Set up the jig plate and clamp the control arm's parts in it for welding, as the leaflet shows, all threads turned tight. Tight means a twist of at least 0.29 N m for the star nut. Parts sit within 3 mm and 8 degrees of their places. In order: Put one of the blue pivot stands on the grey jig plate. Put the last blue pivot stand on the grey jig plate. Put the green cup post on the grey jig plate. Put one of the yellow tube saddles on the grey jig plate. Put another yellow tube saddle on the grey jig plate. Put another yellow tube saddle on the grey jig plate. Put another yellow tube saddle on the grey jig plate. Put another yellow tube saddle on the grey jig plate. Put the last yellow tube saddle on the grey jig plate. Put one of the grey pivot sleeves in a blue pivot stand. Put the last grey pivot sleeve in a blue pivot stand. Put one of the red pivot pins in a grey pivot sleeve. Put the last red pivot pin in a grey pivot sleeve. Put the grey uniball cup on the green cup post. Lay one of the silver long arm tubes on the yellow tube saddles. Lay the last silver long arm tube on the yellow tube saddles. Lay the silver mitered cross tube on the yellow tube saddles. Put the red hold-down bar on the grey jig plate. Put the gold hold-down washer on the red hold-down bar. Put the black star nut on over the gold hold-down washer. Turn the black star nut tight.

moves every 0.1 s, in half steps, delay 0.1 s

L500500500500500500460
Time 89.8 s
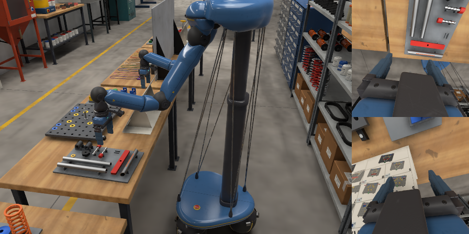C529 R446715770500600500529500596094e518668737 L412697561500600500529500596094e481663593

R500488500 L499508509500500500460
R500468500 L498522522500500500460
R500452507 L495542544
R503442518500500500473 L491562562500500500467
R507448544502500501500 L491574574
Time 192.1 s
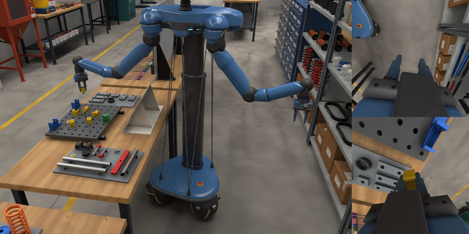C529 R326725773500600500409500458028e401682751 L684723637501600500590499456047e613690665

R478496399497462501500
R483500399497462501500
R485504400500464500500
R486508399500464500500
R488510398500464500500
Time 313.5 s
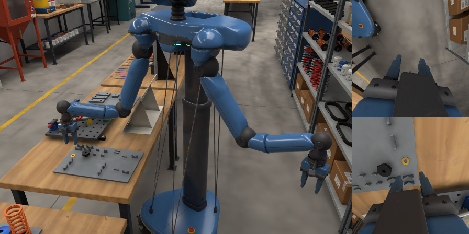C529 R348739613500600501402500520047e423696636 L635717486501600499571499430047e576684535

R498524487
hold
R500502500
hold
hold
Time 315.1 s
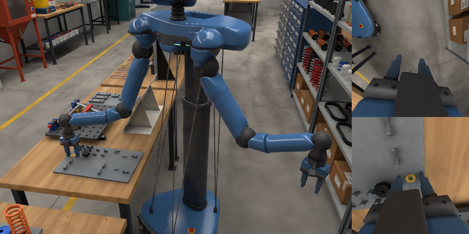C529 R349755607500600500402500520047e424696635 L635717486501600499571499430047e576684535

hold
hold
hold
hold
hold
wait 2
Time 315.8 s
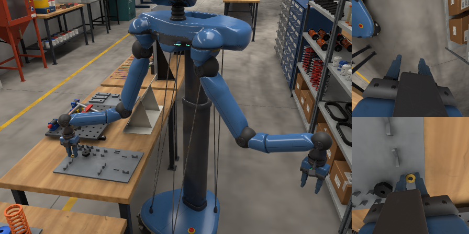C529 R349755607500600500402500520026e424696635 L635717486501600499571499430047e576684535

hold
R500480504
R500460512
R498446538
R497442568
R496452589
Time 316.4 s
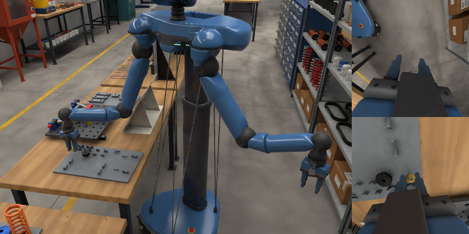C529 R349746613500600500402500520026e425697636 L635717486501600499571499430047e576684535

R496466597
R494474604
R496476605
R497476603
R495476602
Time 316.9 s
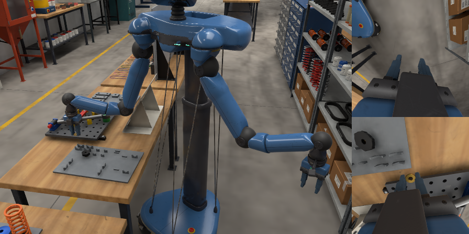C529 R348737640500600499402500520026e426698644 L635717486501600499571499430047e576684535

R494474604
R493474605
R494476604502500501500
R494476604
R494476604502500504500
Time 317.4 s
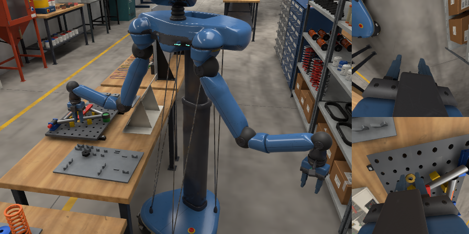C529 R347730669500600499402500520026e422696653 L635717486501600499571499430047e576684535

R494474604
R495474602503500502500
R497476600
R497486591501500498500
R496494577499500495500
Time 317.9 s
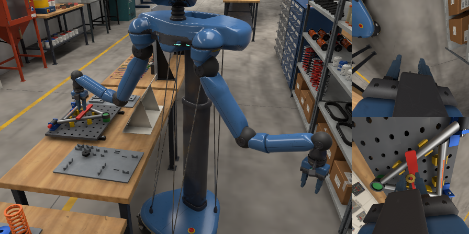C529 R345724697498600501402498520026e416692664 L635717486501600499571499430047e576684535

R498504547
R500510519
R501510503
R500502500
hold
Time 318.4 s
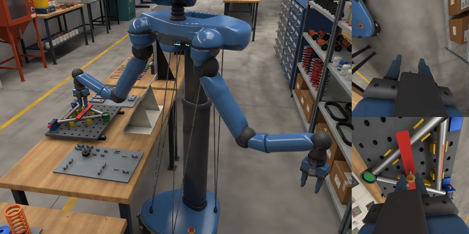C529 R345725706500600500402500520026e413689670 L635717486501600499571499430047e576684535

R500500500
hold
hold
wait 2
R501504498
R500508500
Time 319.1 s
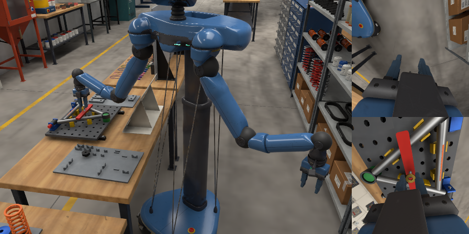C529 R345725706500600500402500520026e413689670 L635717486501600499571499430047e576684535

R500510500
R500510500
R500510500
R500508500
R500508500
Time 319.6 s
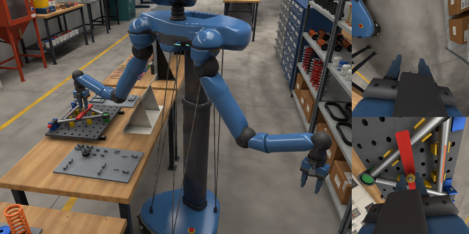C529 R345728706500600500402500520026e413689670 L635717486501600499571499430047e576684535

R500510500
R500510500
R499510502
R500510500
R502508501500502500519
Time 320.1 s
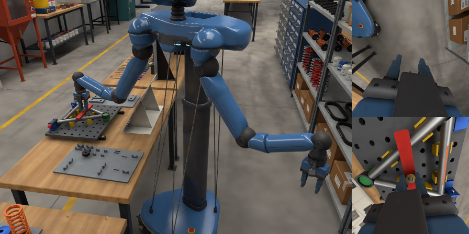C529 R345731706500600500402500520026e414689669 L635717486501600499571499430047e576684535

R500506500
R500502500500500500500
hold
hold
hold
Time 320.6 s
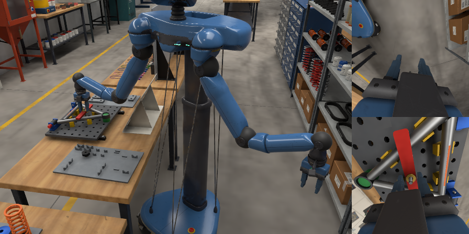C529 R345732706500600500402500521045e414689669 L635717486501600499571499430047e576684535

hold
hold
R500484500
R500468493500500500516
R499470462500504500500
R500480430500508500500
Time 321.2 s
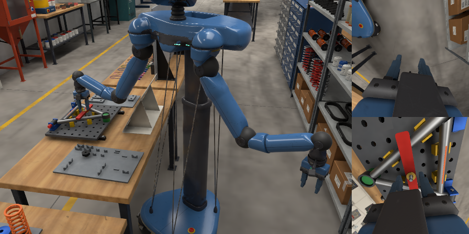C529 R345728704500600500402500521046e414689669 L635717486501600499571499430047e576684535

R499494407500510500500
R500504393499512502500
R502510390499514502500
R506512392499514502500
R510512392499512502500
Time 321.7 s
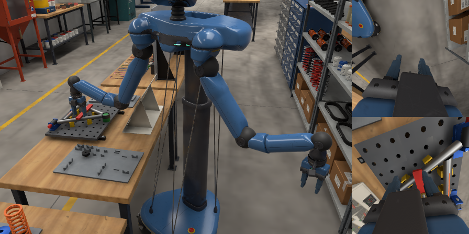C529 R345728677499600501405499532061e418694658 L635717486501600499571499430047e576684535

R516512391499512502500
R520512391497512501500
R524512393498512499500
R530512395498512499500
R533512397498514499500
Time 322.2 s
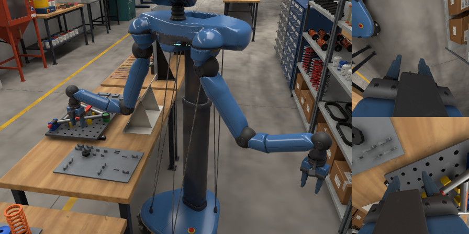C529 R351731647498600501410498543061e427698648 L635717486501600499571499430047e576684535

R537512399498514499500
R541512399497512498500
R546514399498512496500
R547516405499512497500
R542524418499510497500
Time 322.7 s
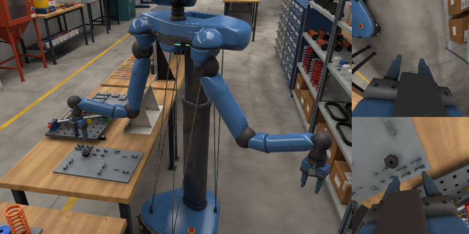C529 R362735619500600500416499554061e435700641 L635717486501600499571499430047e576684535

R533530433498508499500
R519530460
R508524486498502499500
R501514498
hold
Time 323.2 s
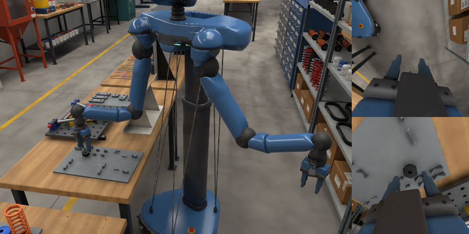C529 R369742607500600500419500558061e439701639 L635717486501600499571499430047e576684535

hold
hold
hold
R500512500500502500500
R500526500500504500500
R500536500500504500500
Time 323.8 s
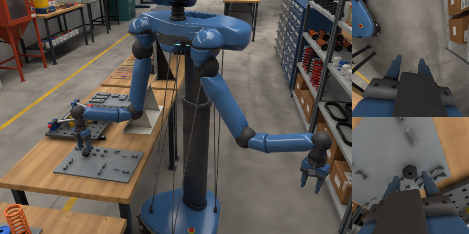C529 R368744607500600500419500559061e439701639 L635717486501600499571499430047e576684535

R500540500500504500500
R501532498
R500518500
R502508501
hold
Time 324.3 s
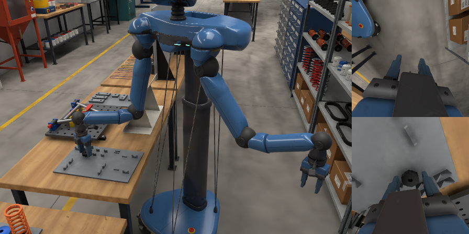C529 R368752607501600500421500561061e440701640 L635717486501600499571499430047e576684535

hold
R498498499499500502472
hold
R500500500
hold
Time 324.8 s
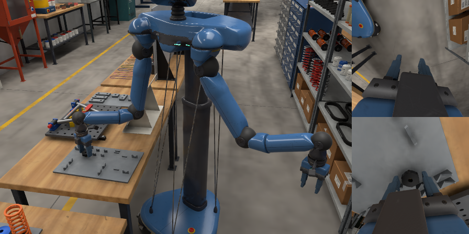C529 R368752607500600500421500561061e441701640 L635717486501600499571499430047e576684535

hold
hold
hold
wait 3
R497480505
R495460513500496500500
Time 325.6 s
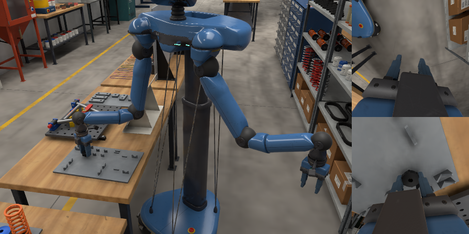C529 R369751607500600500421500561043e441701640 L635717486501600499571499430047e576684535

R482448538500482500500
R468446562501472498500
R460456579503466499500
R457468588502462501500
R459476592500460500500
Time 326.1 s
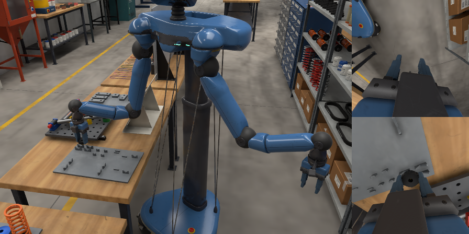C529 R361739622500600500409500542043e436701641 L635717486501600499571499430047e576684535

R460476590502460501500
R465478591502460501500
R469476591502460501500
R471476592502462504500
R473476593502462504500
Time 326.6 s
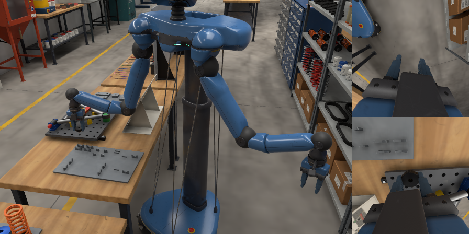C529 R351732647499600500400499505043e428699646 L635717486501600499571499430047e576684535

R479478594504460505500
R482478594504460505500
R484476593504462505500
R488476595504462505500
R491476597505460503500
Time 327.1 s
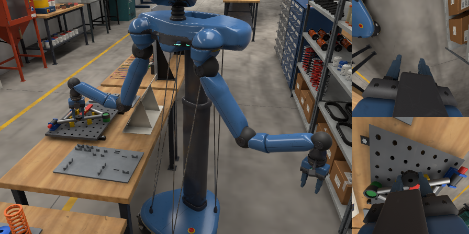C529 R346726673495600501405495468043e422696654 L635717486501600499571499430047e576684535

R493476598506460501500
R498478598504462500500
R501482596504462498500
R502488583503466495500
R503498562500474493500
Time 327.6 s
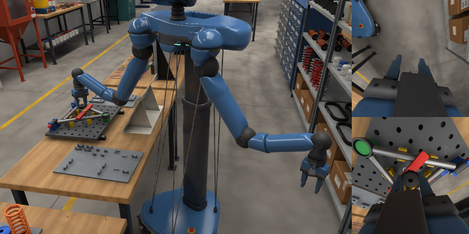C529 R345721700494600502423497436043e416691665 L635717486501600499571499430047e576684535

R503506534499486495500
R503510511499496495500
hold
hold
R500500500
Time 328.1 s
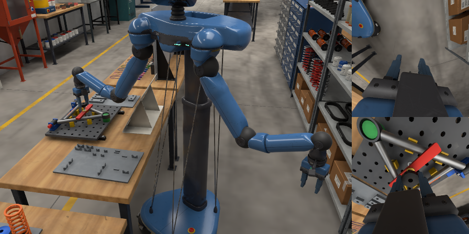C529 R345722706499600501430500429043e413688670 L635717486501600499571499430047e576684535

hold
hold
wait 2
R499504497
R499508497498500499500
R498510499
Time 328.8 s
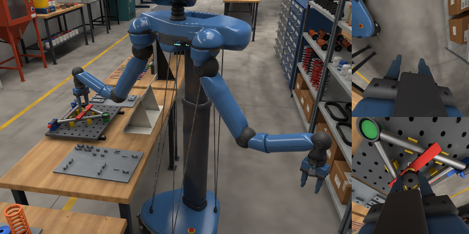C529 R345723706499600501429500429043e413688670 L635717486501600499571499430047e576684535

R499510502
R500510500
R500510500
R500510500
R501508498
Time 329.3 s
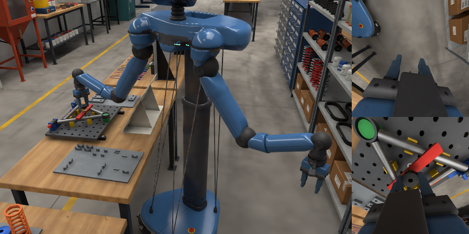C529 R345726706500600500429500429043e413689670 L635717486501600499571499430047e576684535

R500504500
hold
hold
R501500498500544500500
R501500498500590500500
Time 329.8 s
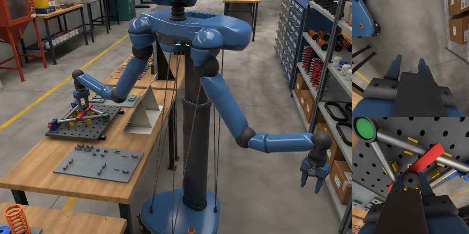C529 R345727706500600500429500429043e413689670 L635717486501600499571499430047e576684535

R501500498500608500500
R501500498500610500500
R499500497500608500500
R498500499500608500500
R498500499500608500500
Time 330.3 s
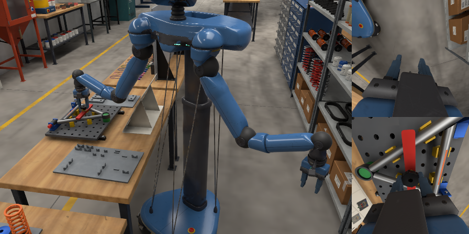C529 R345727706500600500401500517043e413689670 L635717486501600499571499430047e576684535

R498500499500608500500
R498500499499608502500
R498500499499608502500
R498500499500610500500
R498500499499610502500
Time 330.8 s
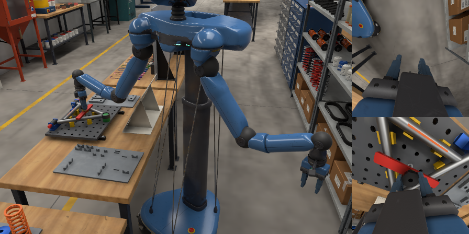C529 R345727706500600500464500593043e413689670 L635717486501600499571499430047e576684535

R498500499499608502500
R498500499500608500500
R498500499499608502500
R498500499499608502500
R498500499500608500500
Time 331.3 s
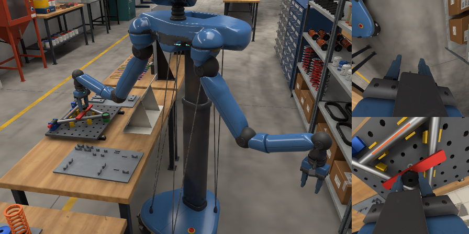C529 R345727706500600500562500578043e413689670 L635717486501600499571499430047e576684535

R498500499502608501500
R498500499502610501500
R500498500500610500500
R500498500502608501500
R500498500502608501500
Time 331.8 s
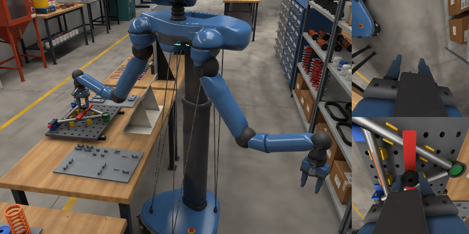C529 R345727706500600500599500486043e413689670 L635717486501600499571499430047e576684535

R500498500500608500500
R500498500500608500500
R500498500502610501500
R500498500500610500500
R500498500500608500500
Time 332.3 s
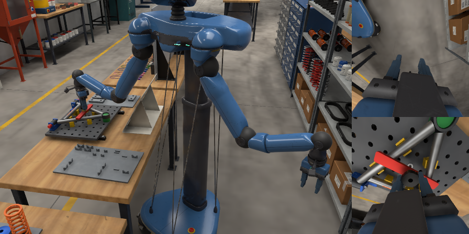C529 R345727706500600500539500408043e413689670 L635717486501600499571499430047e576684535

R500498500500600500513
R500498500500562500500
R500498500500522500500
hold
R501500498500498500500
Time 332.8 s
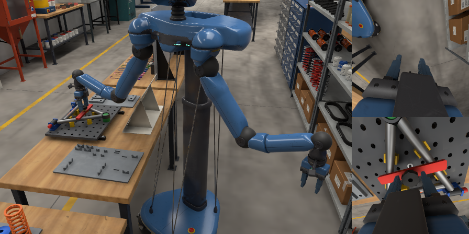C529 R345727706500600500471500404056e413689670 L635717486501600499571499430047e576684535

R500502500500484500500
R500504500500466500500
R500502500500436500500
R500500500500408500500
R500498500500396500500
